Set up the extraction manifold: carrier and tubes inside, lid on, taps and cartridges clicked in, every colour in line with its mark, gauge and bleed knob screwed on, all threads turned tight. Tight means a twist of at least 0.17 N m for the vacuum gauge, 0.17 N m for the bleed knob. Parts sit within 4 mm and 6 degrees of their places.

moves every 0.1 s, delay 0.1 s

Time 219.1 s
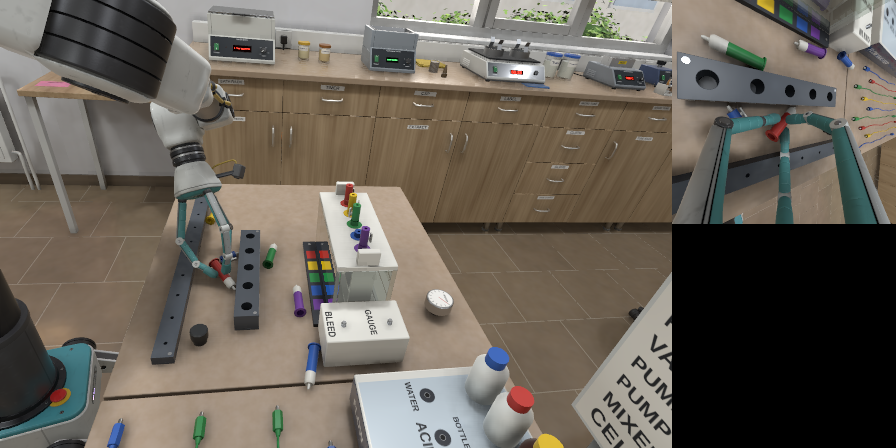C534 R456625386536580451468461414012t500487699i508505698m488508699e445521346

R499482500
R499488500
Rt500503498i498499499m503495498
hold
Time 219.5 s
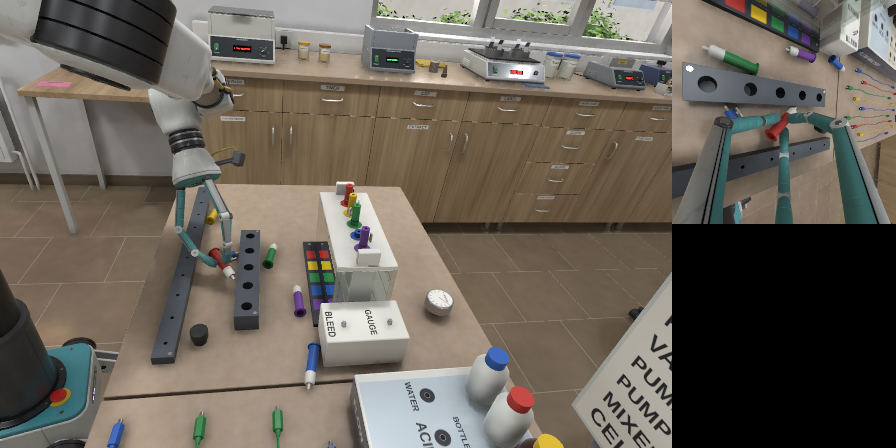C534 R457620386535580451468461414013t500487699i510506698m487508699e446518345

Rt500504499
R499499501i500499500
hold
Ri499499500m505494498
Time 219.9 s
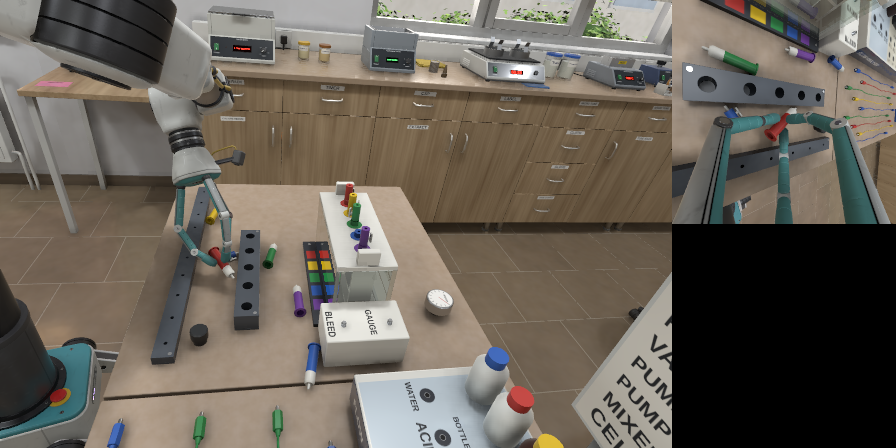C534 R457620386535580451468461414013t500487699i509505698m487507699e446518346

R499498500501500500500
R501494499505500504500
R503488498510501509500
R506481497517502516500
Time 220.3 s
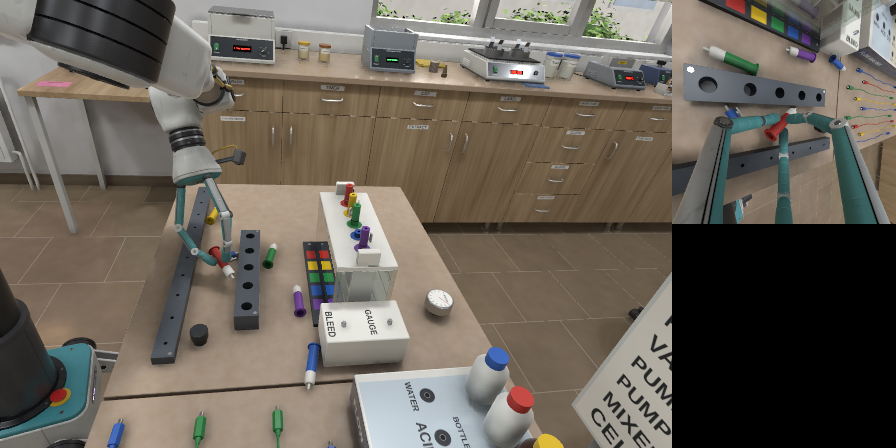C534 R457619386532583454469464412013t500487699i509505698m487507699e447517341

R509475495523502521500
R512472494527502525500
R513472494529502526500t500506498i498499499m506494498
R516476494530502526500i497498499m507493498
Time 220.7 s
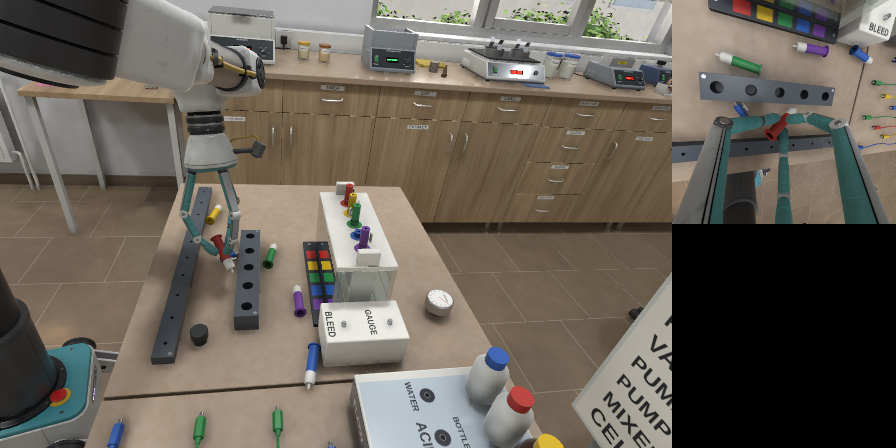C534 R458612386507598479474482405013t500487699i508505698m487507699e445511317

R519481494530502526500m507493497
R523488494530502526500t500506498
R525494494530502526500i499498499
R527499493531502526500t500505498i499499499m506494497
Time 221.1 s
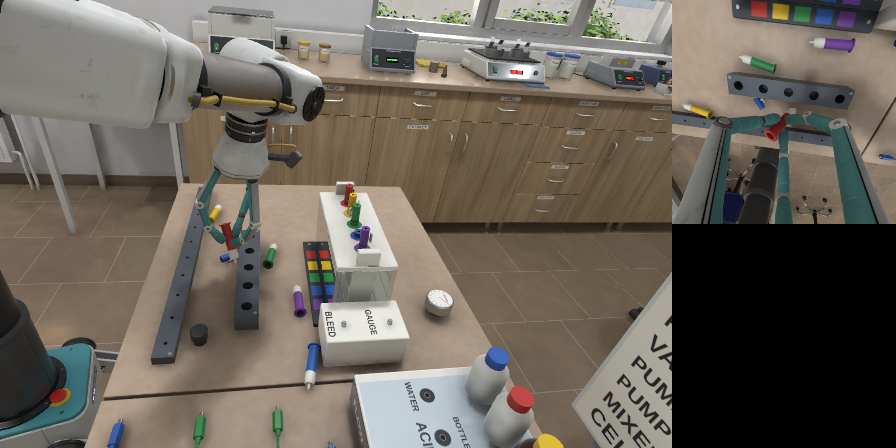C534 R463608386477596513474507404012t500487699i508504698m487507699e439515301

R525502493530503525500
R520508494525503519500t500506498m507493497
R513513497518502513500
R505513500510501507500i500499500m506494497
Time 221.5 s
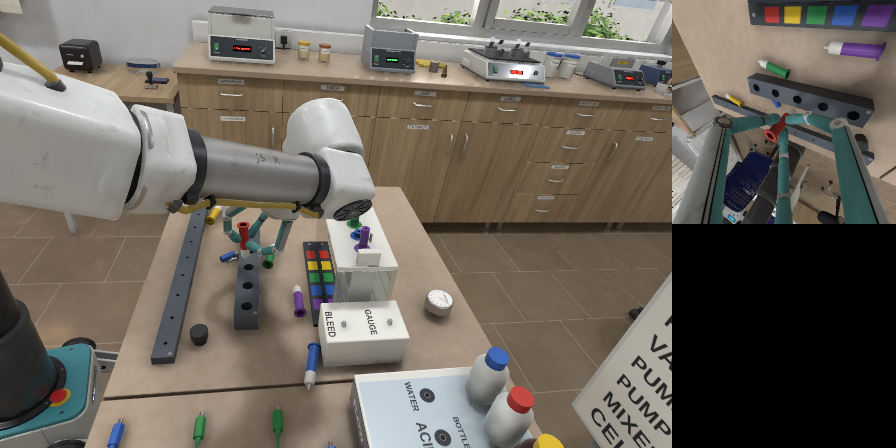C534 R470609385456580541467528410012t500487698i508504697m487507699e436525301

R501511501t500504499i501500501m505495498
hold
R498503500
Rt500505499
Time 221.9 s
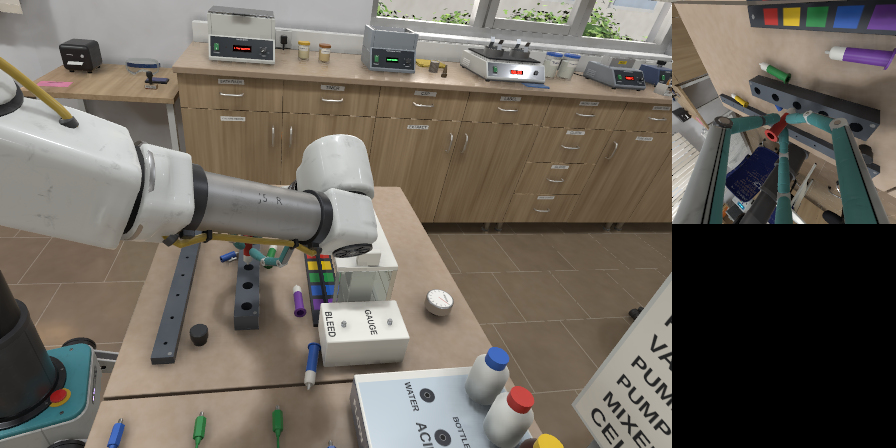C534 R470612386454577544466530411013t500487699i509505698m487507699e435527302

hold
hold
hold
R498500501499500499500
R498502501499500497500
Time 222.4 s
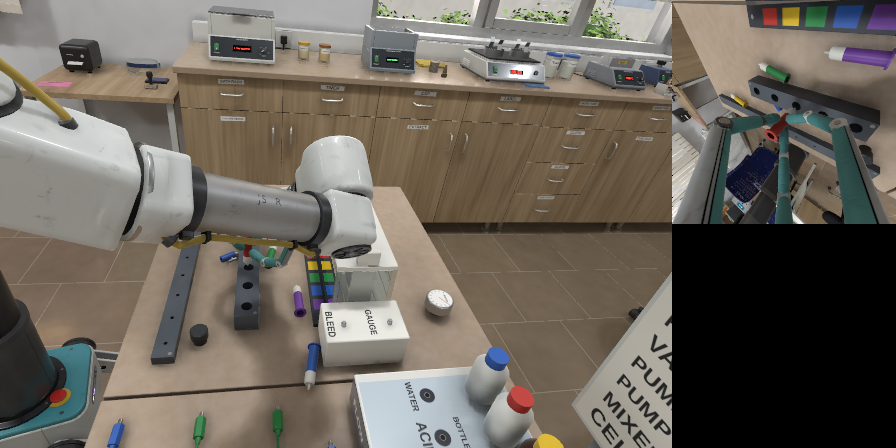C534 R470612385454577544466530411013t500487699i509505698m487507699e435528302

R498503501498500497500t500504499m504495499
R498505501
R499505501i499500499
R499506501t500503499m504496498
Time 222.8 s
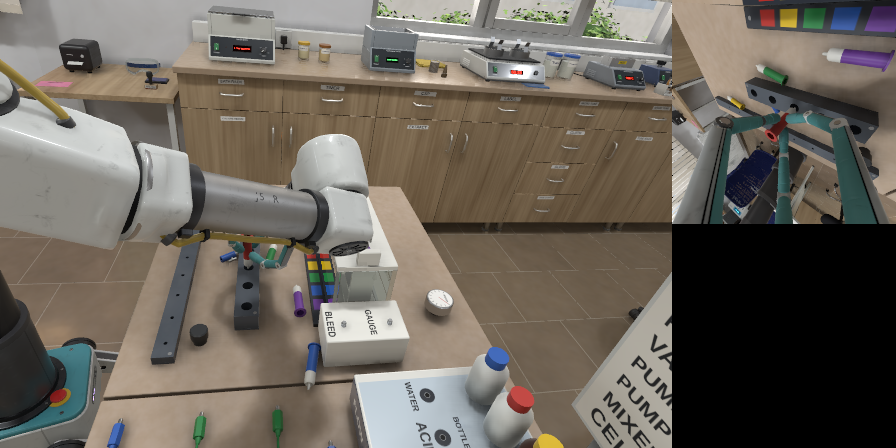C534 R470614386456579542467529410013t500487699i509505698m487508700e435528302

R499506500
R498507500i501500501m505495498
R498506500
R498506501t500504499i499500500
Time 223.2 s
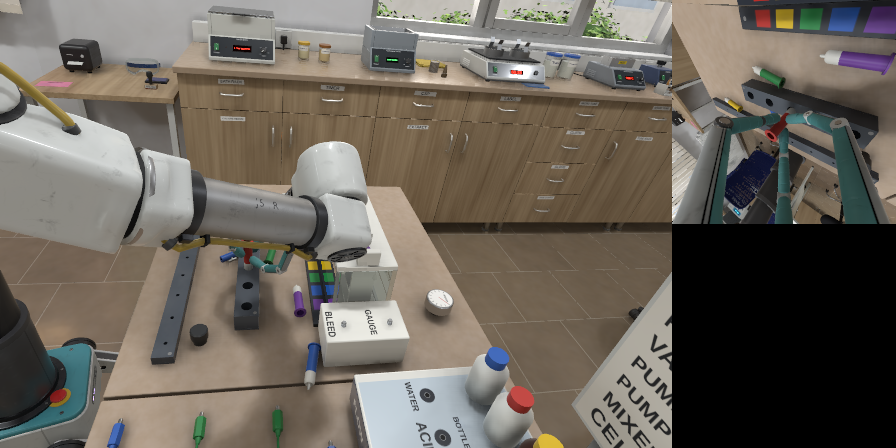C534 R470617386456579542467529410013t500487699i510505698m487507700e435529303

R499506501
R499505500
R499504500
hold
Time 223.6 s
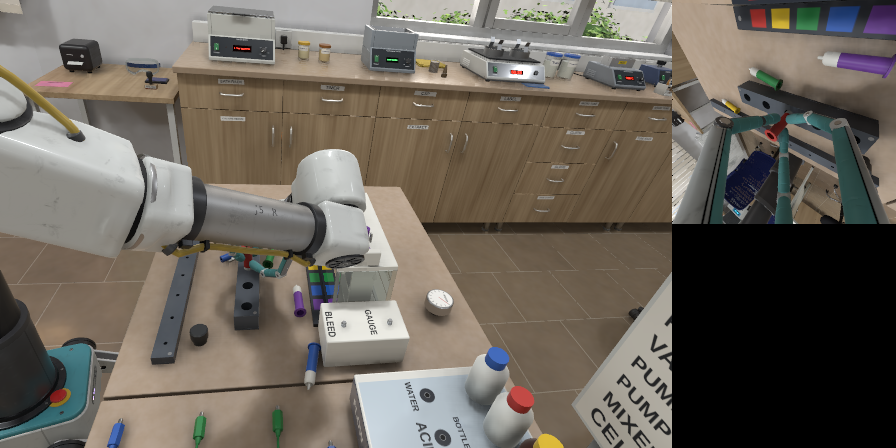C534 R470619385456579542467529410013t500487699i509505698m487508700e435530304

hold
hold
Rt500502499m503496499
Rt500501500m501499500
Rt500499500i501500500m499500500
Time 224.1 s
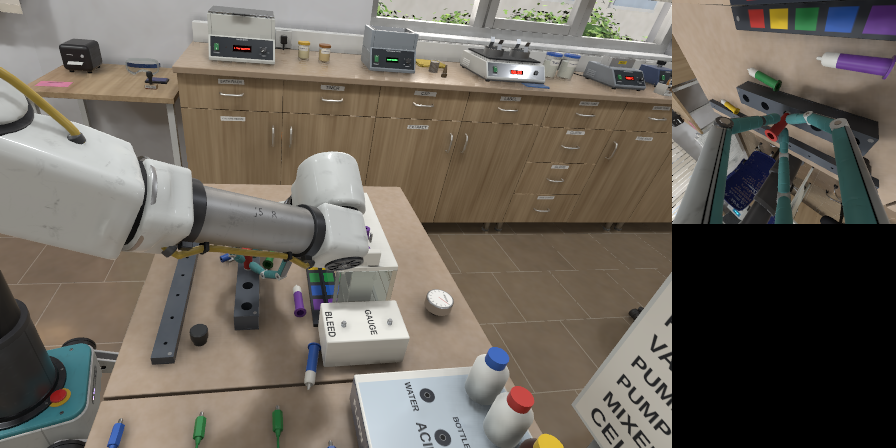C534 R470619385456579542467529410013t500487699i509505698m486508700e435530304

Rt500499500i501501500m499501500
Rt500498500i502501500m499501500
Rt500498500i503502500m498501500
Rt500495500i506503500m496502499
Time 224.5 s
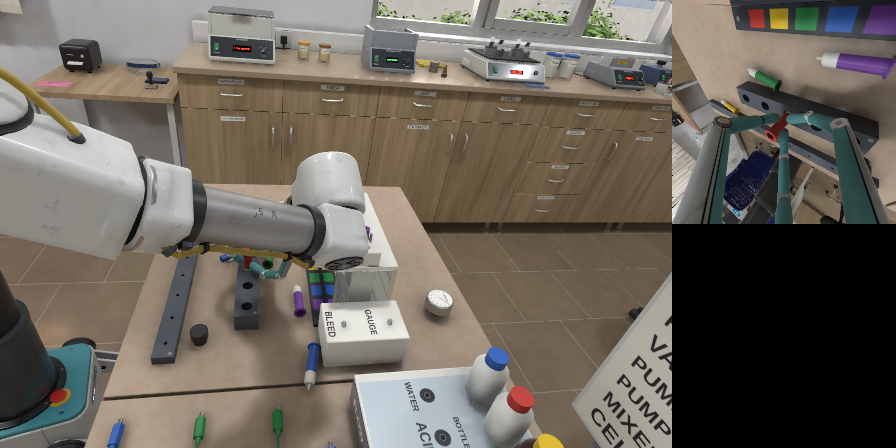C534 R470619386456579542467529410017t500485699i510506698m485509700e435530304

Rt500494500i507504501m496502499
Rt500495500i506504501
Ri504502501
R498497501
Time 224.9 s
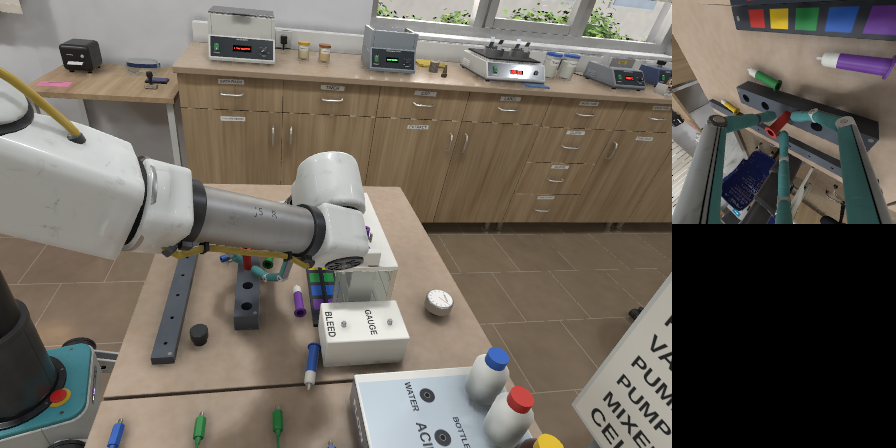C534 R470619386456579542467529410030t500478699i517510699m481511699e435530304

R498489501
R499479500i501501500
R500470499500501498500
R500466497500502497500t500501500i499499500m502499500
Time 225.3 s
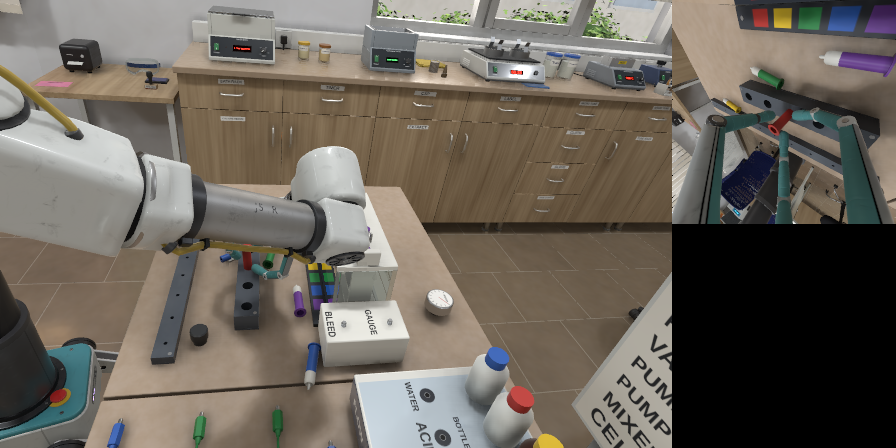C534 R470615386456579542467529410031t500478699i519511699m481511699e435528302

R499464497500503497500t500504500i496498500m504498500
R499462496500505496500
R496454494499511491500t500504499i495497499m505497499e487471460
R491445491499518484500t500500501i500500501m500500501e475461442
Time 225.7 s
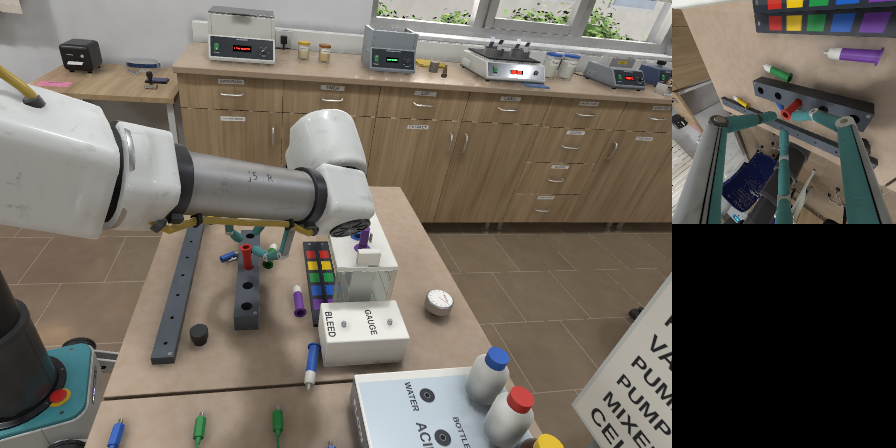C534 R471606385461581544465531412024t500481699i516509699m484509699e434523296

R473452496499524479500t500504499i495497498m505497498
R451472506500526478500t500500501i501501501m499501501
R440496517502525479500i501500500
R447516521504522481500
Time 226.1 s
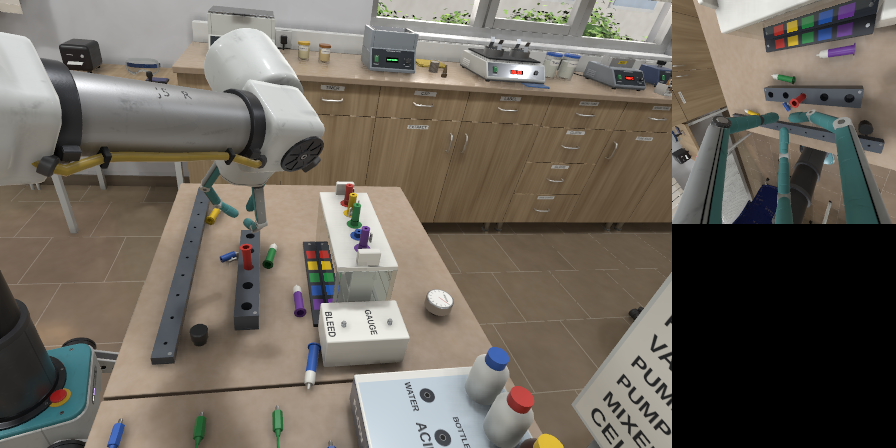C534 R464592384494588548450539423019t500484699i513508699m487508699e422509274

R457530520505520483500m499500500
R466542518504518484500
R472550516504518485500
R479550515504517485500
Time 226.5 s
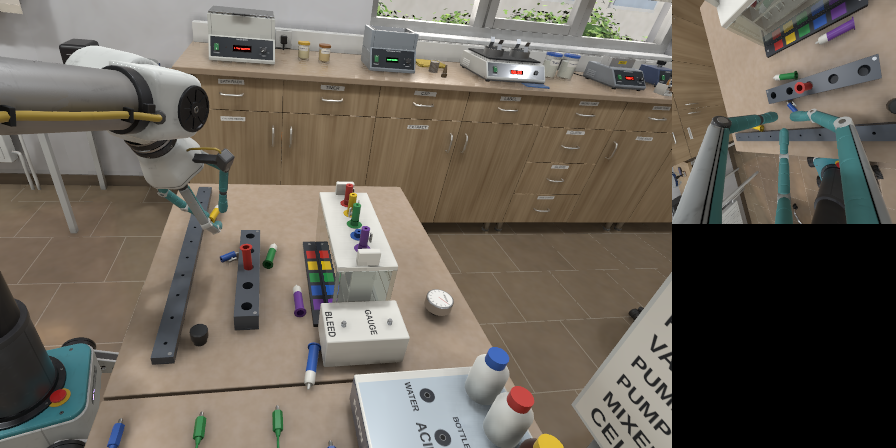C534 R452603390523584549443552437022t500483700i515508699m485509700e420514273

R486542513504514487500
R491529510504510490500
R495516506
R497507502501503497500
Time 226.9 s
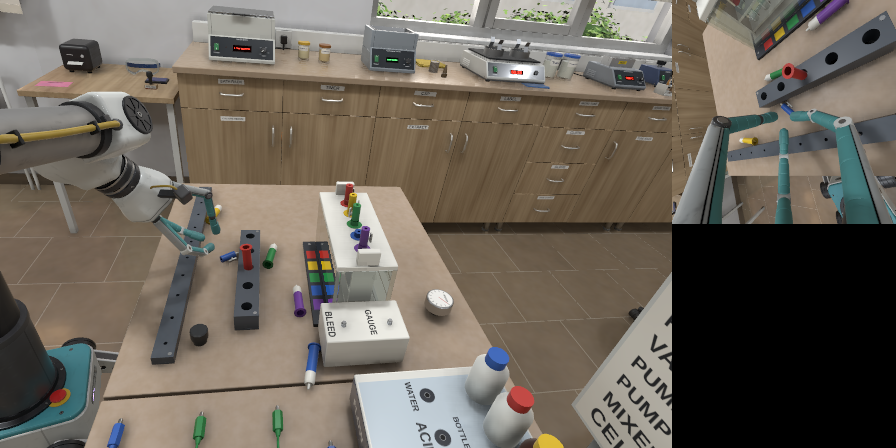C534 R449616394541578547442563448022t500483700i515508699m485509700e419525277

hold
hold
hold
R501504503
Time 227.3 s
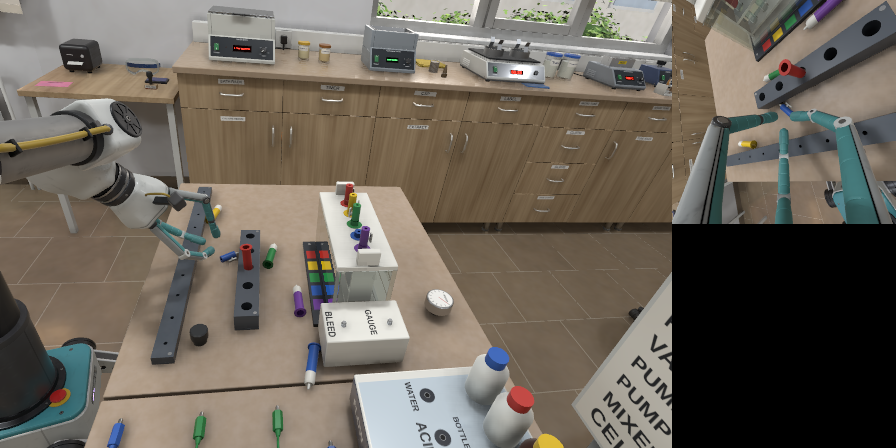C534 R448617394543577547442564449022t500483700i515508699m485509700e419526278

R504508506
R507515510500501500500e507507512
R510519513e507510514
R511522514
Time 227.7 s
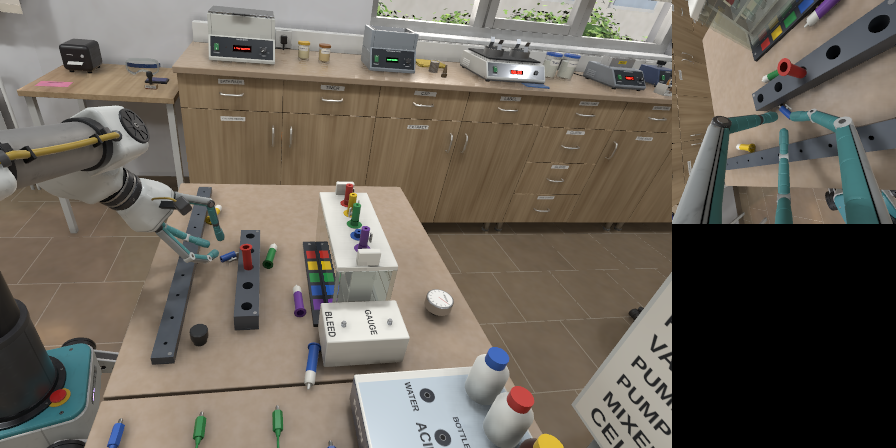C534 R451622397543577547442564450022t500483700i515508699m485509700e421529281

R510522513
R507518509
R503514505
R501509502
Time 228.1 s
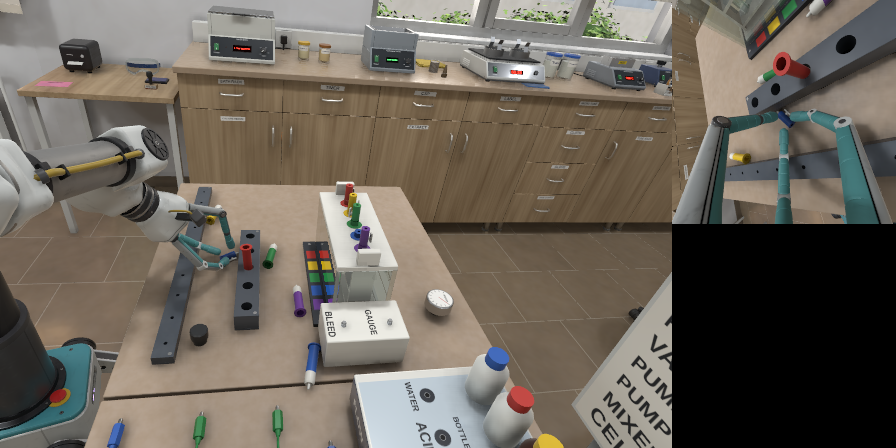C534 R454629400543577547442564450022t500483700i515508699m485509700e422533286

R499506501
R499503501
Ri500502501
hold
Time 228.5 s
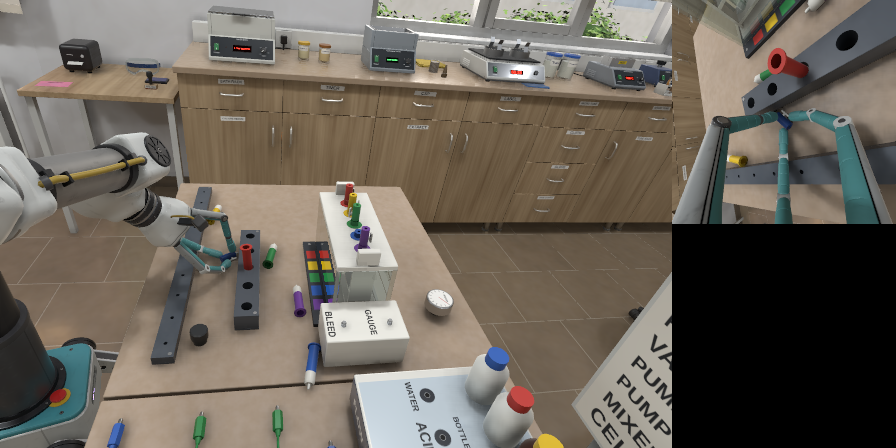C534 R454630400544577547442564450020t500483700i515506698m485507699e422534286

Rt500504499i499502501m502500500
Rt500506499i497500501m504499500
Rt500505500i497500501
Rt500504501i496500501m504499501
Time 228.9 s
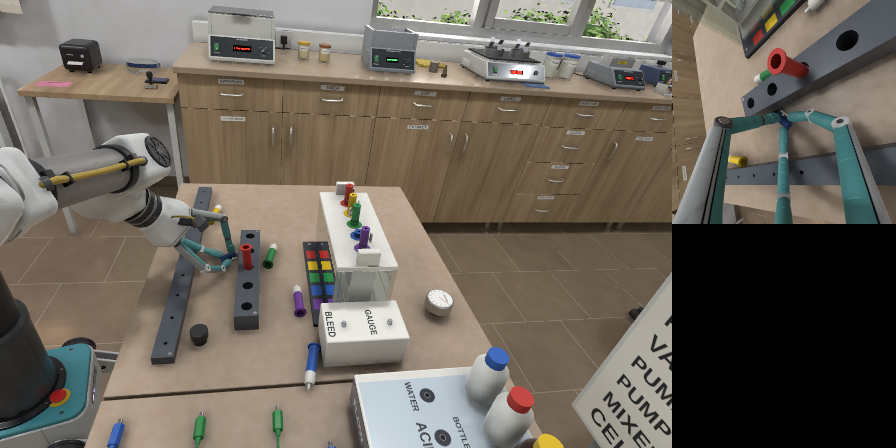C534 R454630400544577547442564450013t500487699i512505699m488506699e422534286

Rt500501500i499502500m501500500
Rt500504498i493499498m506497498
Rt500505497i493498497m507497497
R498498501t500506498i492497498m508497497
R498493501
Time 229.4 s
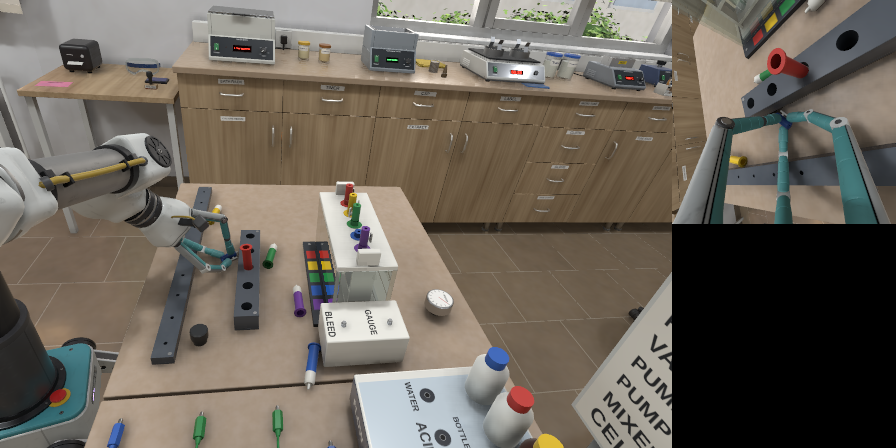C534 R454630400544577547442564450011t500489699i512505699m489505699e422534286

R498484501
R499475500t500503499i491497497
R499473500t500502500m508496498
R499478500i492498497e503487495
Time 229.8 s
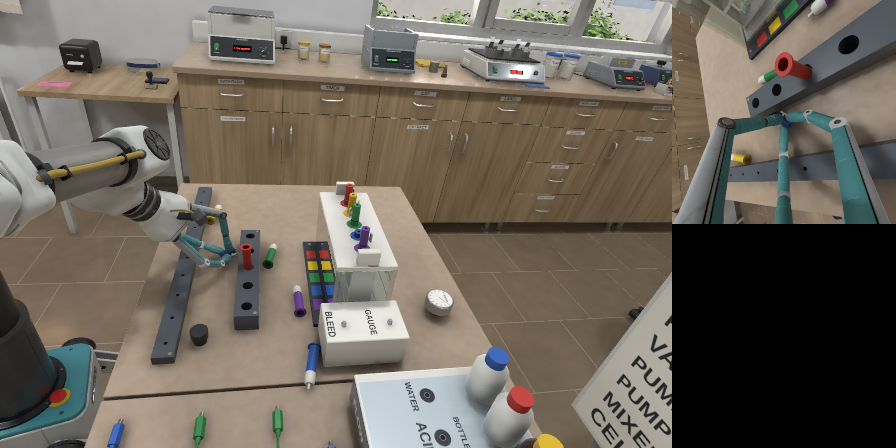C534 R454625400544577547442564450009t500491698i511504699m489506699e422531284

R499486500m508497498
R499492501t500502499
R498496501i491498497
hold
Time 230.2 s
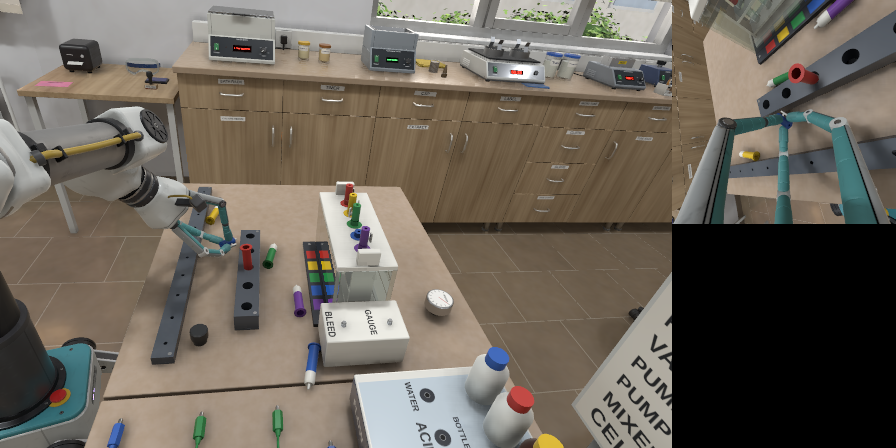C534 R454621400544577547442564450009t500491699i511504699m489506699e423529284

hold
Ri491499497m508498497
Rt500501500
hold
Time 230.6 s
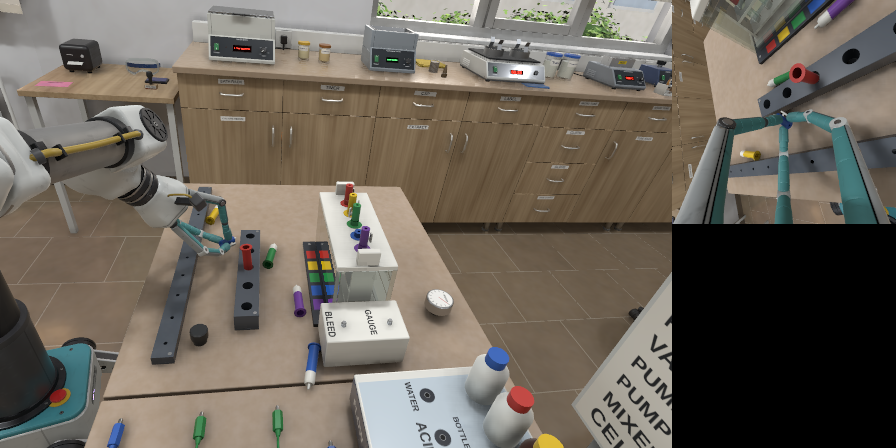C534 R454621400544577547442564450009t500491698i511505699m489506699e423529284

R499493500497498498500
R500483501493494494500
R500467501487488489500
R500452502480482484500
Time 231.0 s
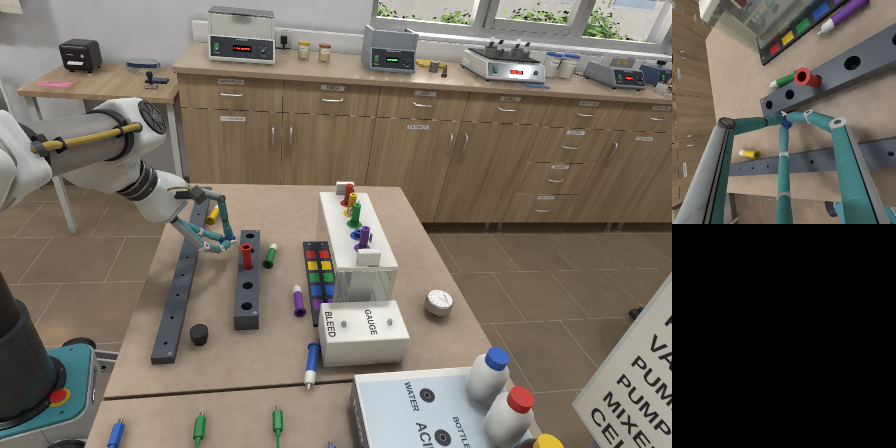C534 R454616400545577544448563442010t500491699i511505699m489506699e425527285

R502442501475477480500i490499497e519471511
R504438501471475479500e523467515
R510441500470474480500
R518447498468474481500
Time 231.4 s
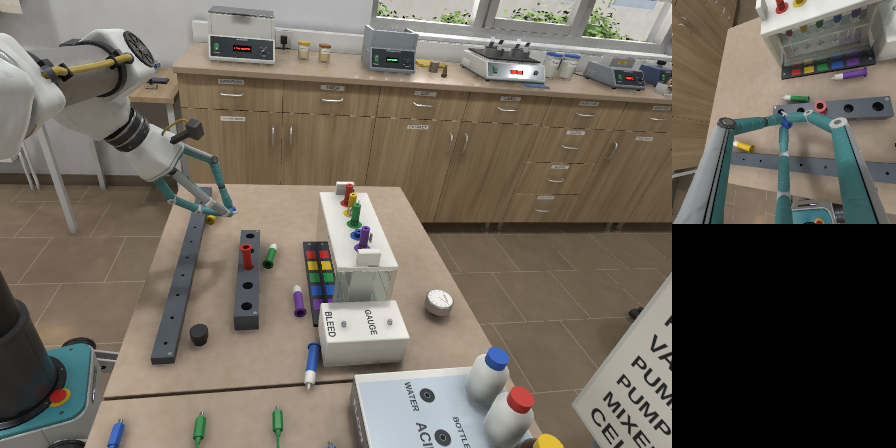C534 R457597399552578534482549415010t500491699i511505699m489506699e432518290

R529456495468474483500
R540466493467474484500
R552476490466474485500m509498497
R563486488466474487500
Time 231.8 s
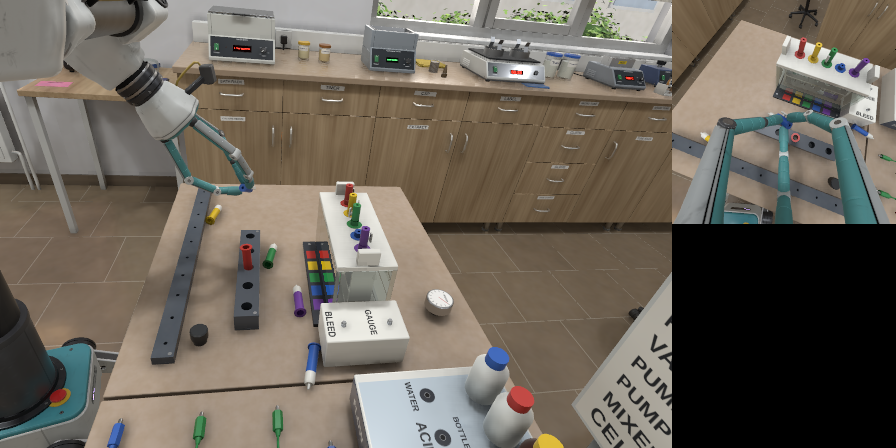C534 R470585396559578521516514402010t500491699i511505699m489506699e437508295

R571493485465474488500e508476508
R575496484465474490500e508478510
R574497484464474491500e509481515
R571498485464474492500e510482520
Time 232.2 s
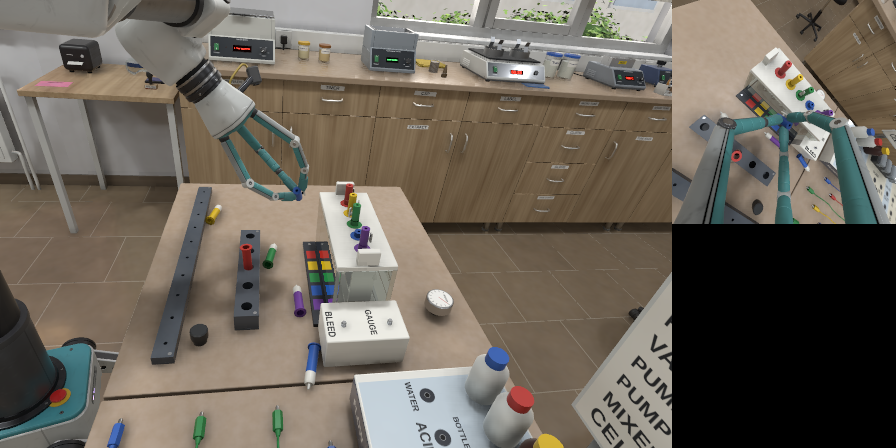C534 R494583390563577508544473414010t500491699i511505699m489506699e440501299

R561499488464474493500
R548499491463474494500
R533502494466477496500
R519507497472482497500
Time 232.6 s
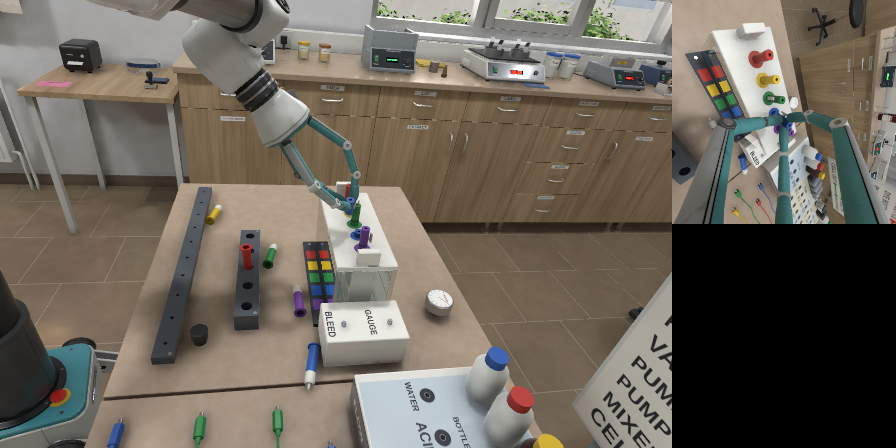C534 R513584385567574496562440449010t500491699i511505699m489506699e444496308

R508511499481488499500
R502511500490494499500
R500508501
hold
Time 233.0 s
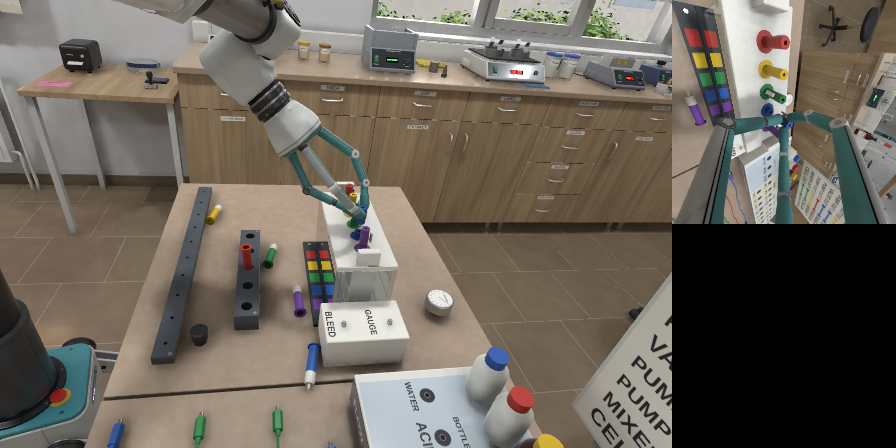C534 R515587384569572491566433466010t500491699i511505699m489506699e446496313

hold
R498500500
Rm509499498
hold
